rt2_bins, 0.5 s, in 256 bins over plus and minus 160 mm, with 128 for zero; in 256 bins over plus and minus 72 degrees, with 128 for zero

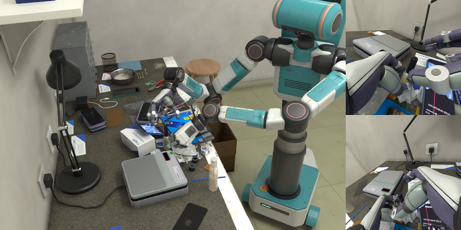R 537 -415 137, 49 60 -63, 79 -62 3, 93, tips 15 -7 122, 24 102 120, 6 101 123, -9 31 79, -18 32 70. L 556 -397 45, 9 -76 -64, -99 -12 0, 24, tips 15 -24 123, 24 -63 123, 7 -63 123, -8 -29 67, -16 -31 59. Camera 1482 227 909, -70 -45 -55, -51 86 -5

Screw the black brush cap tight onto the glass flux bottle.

0 130 129 128 105 135 150 103 127 142 128 128 115 130 128 114 128 128 128 128 128 128 128 127 127 128 128 128 128 231 128 128 128 128 128 128 128 128 128 128 128 128 128 128 128
